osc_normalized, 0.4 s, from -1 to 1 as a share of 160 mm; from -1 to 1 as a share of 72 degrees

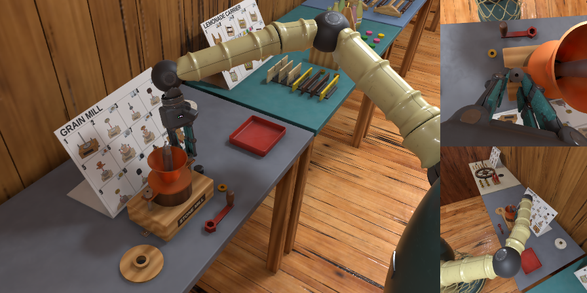R 790 -203 146, -25 19 -95, 62 79 -1, 25. Base. Camera 397 615 903, 25 -73 -63, -94 -33 0

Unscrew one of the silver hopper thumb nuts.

[-0.016, -0.017, 0.001, 0.000, -0.004, -0.152, 0.28, 0.000, 0.000, -0.001]
